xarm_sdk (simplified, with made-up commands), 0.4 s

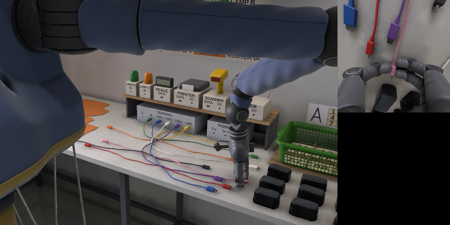R 523 -551 3, 4 -12 -99, 98 19 2, 5, tips 0 -15 158, 15 12 159, -15 13 160. Base. Camera -550 -763 662, 85 39 -35, 42 -91 0
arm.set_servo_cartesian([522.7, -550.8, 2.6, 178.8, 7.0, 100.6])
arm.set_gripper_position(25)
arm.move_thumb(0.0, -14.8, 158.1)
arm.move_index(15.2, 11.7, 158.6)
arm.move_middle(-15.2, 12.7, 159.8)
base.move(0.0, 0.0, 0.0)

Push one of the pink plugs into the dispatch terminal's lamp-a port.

arm.set_servo_cartesian([522.9, -550.1, 10.5, 178.9, 7.0, 100.6])
arm.set_gripper_position(0)
arm.move_thumb(0.0, -2.1, 150.7)
arm.move_index(15.2, 2.4, 154.4)
arm.move_middle(-15.2, 1.6, 154.4)
base.move(0.1, 0.0, 0.0)
